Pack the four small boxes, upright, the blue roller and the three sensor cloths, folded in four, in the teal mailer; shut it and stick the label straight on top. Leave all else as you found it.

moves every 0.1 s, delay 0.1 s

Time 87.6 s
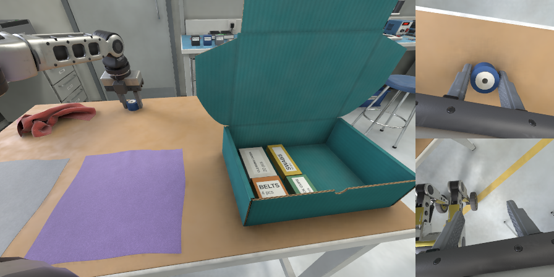C539 R601541246500600500596500473069e623520185 L433580395499598520600500503041e411520316 E524539

hold
L500500500500500500497
hold
L500500500500500500497
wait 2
L500494499
L501487498
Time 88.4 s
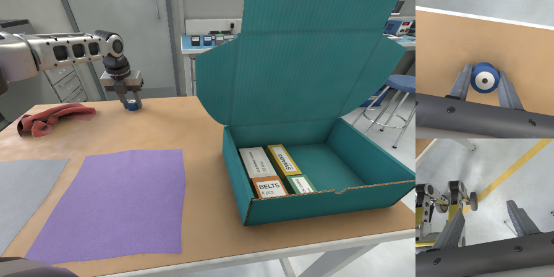C539 R601541246500600500596500473069e623520185 L433580395499598520600500503038e411520316 E524539

L501480496
L502477492
L507481478e486490488
L511487464
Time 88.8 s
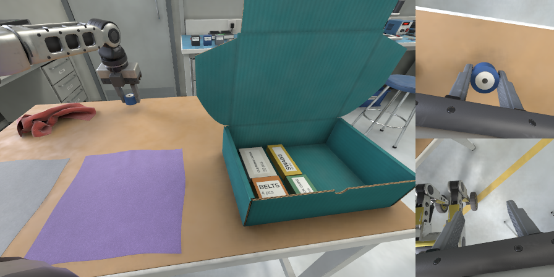C539 R601542246500600500596500473069e623520185 L434573394499598520600500503038e410518314 E524539

L512490458
L513491458
L513490458
L513490458
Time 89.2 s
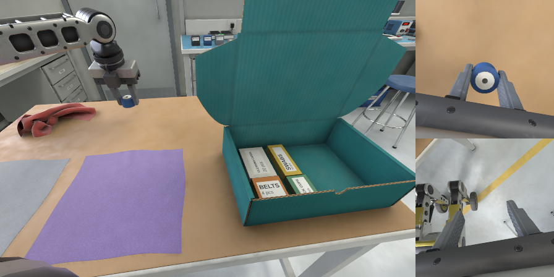C539 R601542246500600500596500473069e623520185 L439567378499598521600500503038e399518305 E524539

L513490458
L513491458
L513491458
L513490458
